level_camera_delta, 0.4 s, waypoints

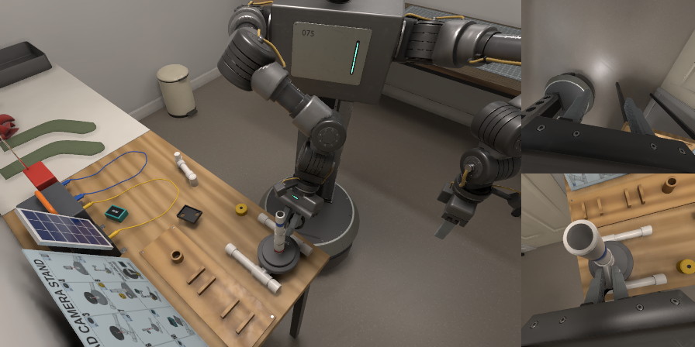R 52 695 443, -31 88 -35, -74 1 67, 14. L 434 644 419, 0 100 0, -59 0 -81, 60. Base. Camera 1587, -2 73 68, 100 2 0

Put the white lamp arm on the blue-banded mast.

R500508500501500501486 L500500500501500500500 B500500500
